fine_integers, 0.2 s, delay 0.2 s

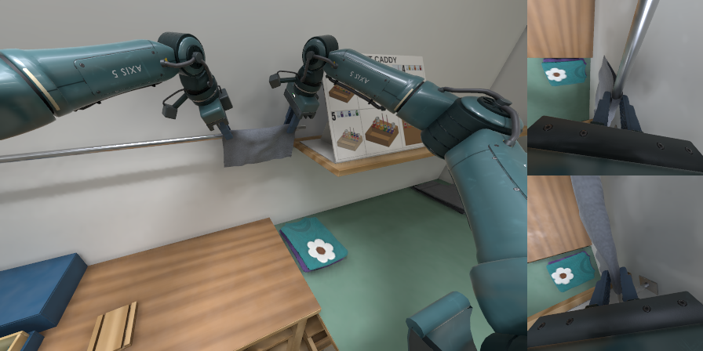R 614 -299 439, 47 6 -88, 88 0 47, 18. L 611 -102 442, 44 -37 -82, 88 1 47, 18. Base. Head -20 30. Camera 116 -31 584, 81 -30 -50, -34 -94 0
61397,-29908,43937,19525,19894,5426,1815,61063,-10247,44244,18659,17098,1010,1804,0,0,0,-3503,5232

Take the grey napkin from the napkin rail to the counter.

60986,-29895,44415,19529,19893,5430,1583,60706,-10277,44690,18659,17098,1010,1478,0,-11,1,-3494,5239
